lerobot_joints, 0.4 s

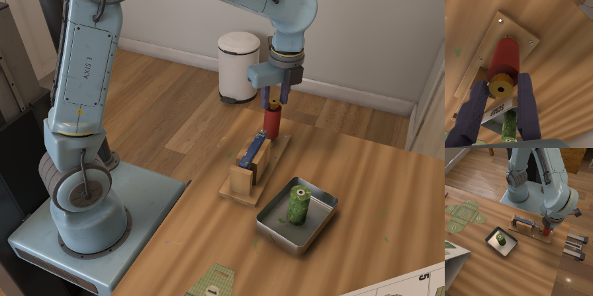R joints -60 16 -20 101 -16 77 59, 385 309 941, -1 0 -100, 69 73 -1, 34. Torso joints 346. Camera 559 -365 1419, -31 67 -67, 91 42 -1
{"j1.pos": -59.7, "j2.pos": 15.7, "j3.pos": -20.2, "j4.pos": 101.0, "j5.pos": -15.5, "j6.pos": 76.5, "j7.pos": 59.4, "grip.pos": 47, "t1.pos": 346.2}

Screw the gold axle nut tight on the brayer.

{"j1.pos": -56.2, "j2.pos": 14.2, "j3.pos": -13.5, "j4.pos": 102.4, "j5.pos": -17.8, "j6.pos": 75.7, "j7.pos": 12.7, "grip.pos": 47, "t1.pos": 345.9}
